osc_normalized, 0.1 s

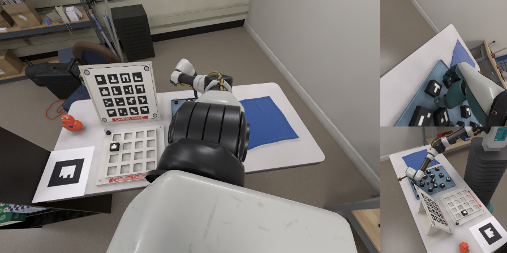R 102 -722 55, -9 20 -98, -90 -44 -1, 36, tips 15 12 124, 15 82 125, 6 43 74, -10 40 66, -22 39 59. Base. Head -75 57. Camera 10 -75 724, 14 -52 -84, -97 -26 0

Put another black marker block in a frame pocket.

[0.003, 0.001, -0.004, 0.000, 0.000, 0.000, 0.25, 0.000, 0.000, 0.000, 0.000, 0.000, 0.000, 0.000, 0.000, 0.000, 0.000, 0.000, 0.000, 0.000, 0.000, 0.000, 0.000, 0.000, 0.000, 0.000, 0.000]
